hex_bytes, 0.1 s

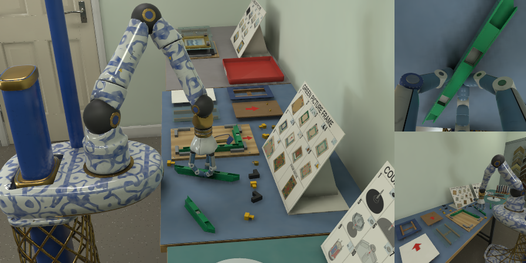R -9 883 1435, 0 100 0, -35 0 -94, 12, tips 0 -19 146, 7 9 142, -6 9 142. Base. Camera 901, -2 45 89, 100 4 0

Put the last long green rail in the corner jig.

8007F3781800800800FFF80081E7FD8237F882A7E07F8829800800800
